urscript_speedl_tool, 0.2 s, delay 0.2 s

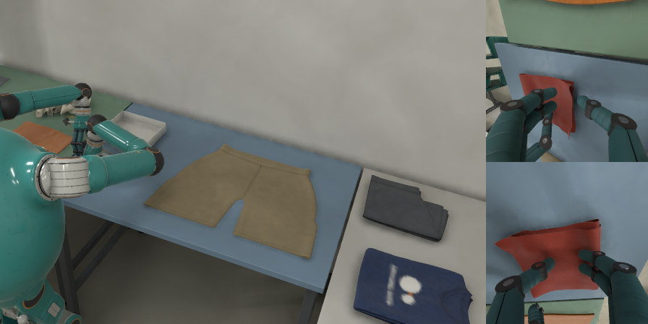R -470 1267 1557, -20 98 5, -34 -2 -94, 35, tips 0 -27 146, 12 25 146, -12 25 146. L -519 1248 1659, 5 89 -45, 30 41 86, 30, tips 0 24 145, 12 -23 147, -12 -23 147. Base. Camera 2093, 5 60 80, 100 -9 0

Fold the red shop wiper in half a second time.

speedl(in_tool([0.001, 0.000, 0.006, 0.00, 0.00, 0.00]), a=5) # right
rq_move(185) # right
set_thumb([0.000, 0.000, 0.000]) # right
set_index([0.000, 0.000, 0.000]) # right
set_middle([0.000, 0.000, 0.000]) # right
speedl(in_tool([0.000, 0.000, 0.000, 0.00, 0.00, 0.00]), a=5) # left
rq_move(195) # left
set_thumb([0.000, 0.000, 0.000]) # left
set_index([0.000, 0.000, 0.000]) # left
set_middle([0.000, 0.000, 0.000]) # left
set_base([0.000, 0.000, 0.00])
